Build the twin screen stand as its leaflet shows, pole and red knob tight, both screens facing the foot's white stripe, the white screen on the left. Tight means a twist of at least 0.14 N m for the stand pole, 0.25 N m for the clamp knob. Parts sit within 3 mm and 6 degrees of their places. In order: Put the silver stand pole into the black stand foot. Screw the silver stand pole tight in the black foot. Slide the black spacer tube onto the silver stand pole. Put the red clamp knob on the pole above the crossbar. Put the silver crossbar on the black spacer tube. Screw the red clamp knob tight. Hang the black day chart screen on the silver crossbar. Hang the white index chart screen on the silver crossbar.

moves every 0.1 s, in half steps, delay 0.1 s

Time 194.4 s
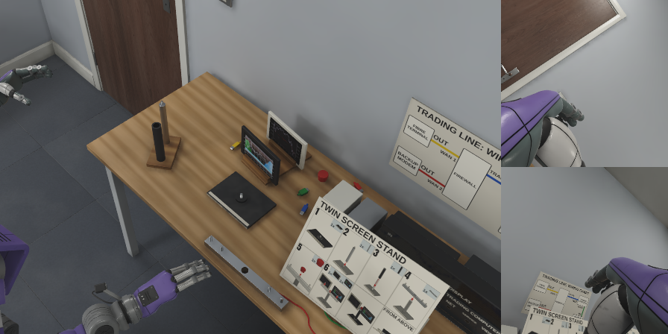C550 R469792411564557552559421514096t515488623i521606624m504606625r488607622e372816339 L356762541596490476478518404096t515512623i521394624m504394625r487393622e270836507

R500494500 L501498503
hold
hold
hold
hold
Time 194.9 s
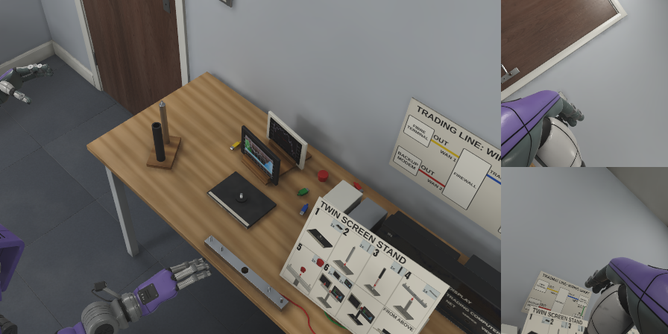C550 R469792411563558552559421515096t515488623i521606624m504606625r488607622e372815340 L357762541596490476478517404096t515512623i521394624m504394625r487393622e270835505

hold
B503498500
B507494501
B513490501
R506502502 B519485501
B525481502
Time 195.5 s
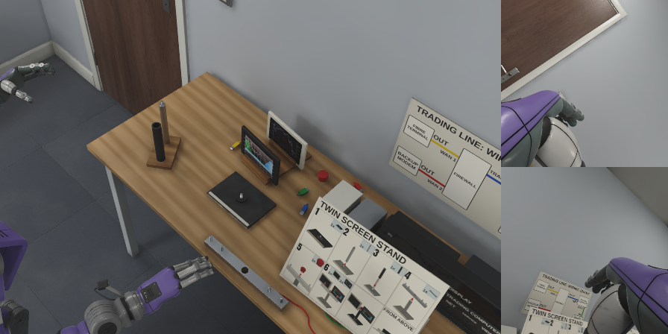C550 R473791412563557552559421515096t515488623i521606624m504606625r488607622e378815341 L360762543597490476478518404096t515512623i521394624m504394625r487393622e275834507

B529477503
B533474503
B538470503
B541468503
B544465503
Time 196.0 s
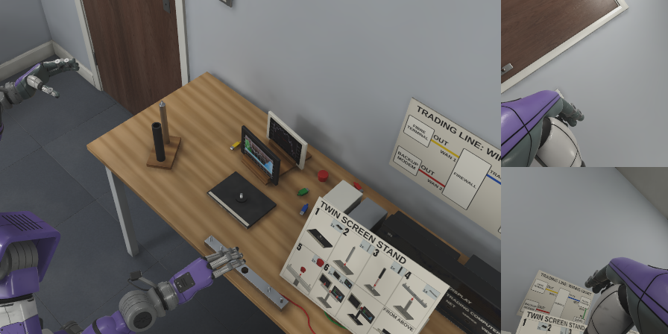C550 R494792420563557553559421516096t515488623i521606624m504606625r488607622e400815349 L379762549597490477479518404096t515512623i521394624m504394625r487393622e296834513

B547463503
B548462504
B551461504
B552459504
B552459504
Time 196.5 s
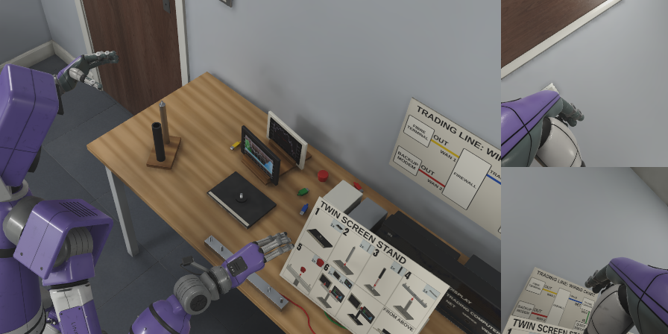C550 R524791432562557553559421517096t515488623i521606624m504606625r488607622e432815359 L408762559597490478480518404096t515512623i521394624m504394625r487393622e325834523

B551460504
B550461504
B548462504
B547463504
B544466504
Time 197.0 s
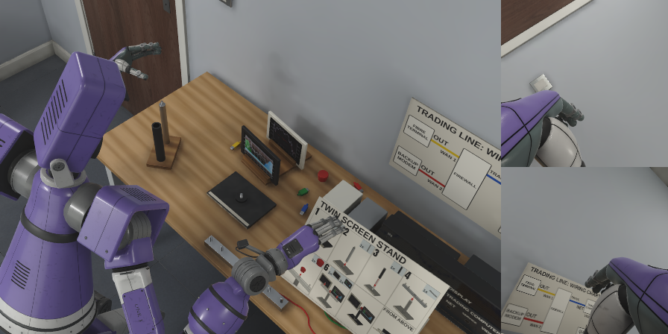C550 R555792445561557554559421517096t515488623i521606624m504606625r488607622e464815371 L437762571597490479481517403096t515512623i521394624m504394625r487393622e355834532

B540469503
B536472503
B532475502
B527479502
B523482502
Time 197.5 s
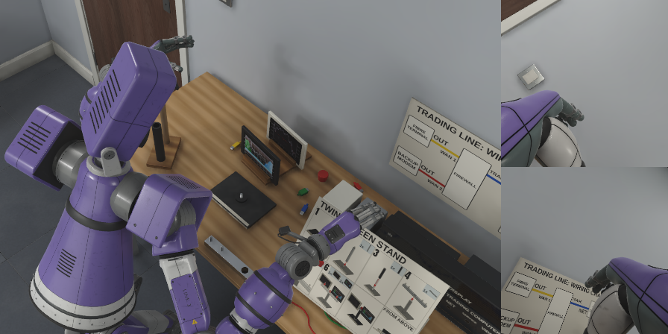C550 R578792455561558555559421518096t515488623i521606624m504606625r488607622e486815379 L459762579598490480482517403096t515512623i521394624m504394625r487393622e375834540

B517486502
B512490501
B506495500
hold
hold
